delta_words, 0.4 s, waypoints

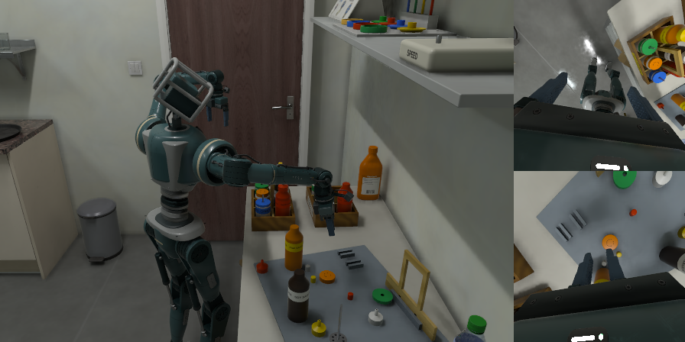R 258 779 1222, 23 97 -4, -18 1 -98, 26. L -192 567 1855, 0 100 0, 71 0 -71, 110. Base. Camera 982, 0 41 91, 100 1 0

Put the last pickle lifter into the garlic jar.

R left 11 down 1 near 153 cw 5 tipright 2 L right 0 B500500500
